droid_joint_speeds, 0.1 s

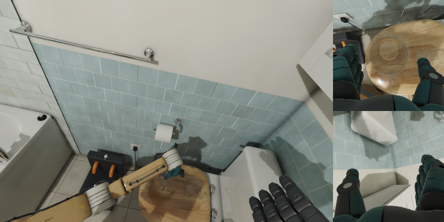R joints 106 34 78 34 -110 -67, 752 -171 711, 81 21 -55, -14 98 17, 156, tips 0 -96 181, 43 93 184, 14 93 184, -14 93 184, -43 93 184. L joints 76 16 52 5 -101 136, 803 242 170, 21 18 -96, 61 -79 -1, 155, tips 0 92 180, 43 -89 184, 14 -89 184, -14 -89 184, -43 -89 184. Torso joints 181. Camera 444 -1 1067, 50 49 -71, 79 -59 15

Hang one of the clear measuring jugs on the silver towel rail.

[0.00, 0.00, 0.00, 0.00, 0.00, 0.00, 0.00, 0.000, 0.000, 0.000, 0.000, 0.000, 0.000, 0.000, 0.000, 0.000, 0.000, 0.000, 0.000, 0.000, 0.000, 0.000, -0.03, -0.02, -0.28, -0.02, 0.30, -0.01, 0.01, 0.000, 0.000, 0.000, 0.000, 0.000, 0.000, 0.000, 0.000, 0.000, 0.000, 0.000, 0.000, 0.000, 0.000, 0.000, 0.000]
